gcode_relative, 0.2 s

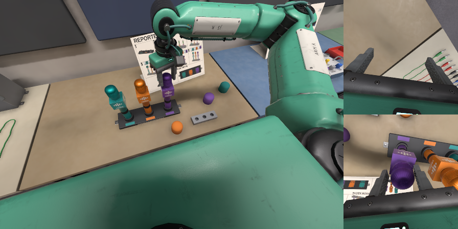R 476 -112 224, 1 -1 -100, -33 94 -1, 53. L 448 460 297, -1 0 -100, -60 80 1, 110. Base. Camera 118 -19 566, 48 -15 -86, -30 -95 0

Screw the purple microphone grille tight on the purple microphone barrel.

T1 G91 G1 X0.5 Y0.2 Z0.2
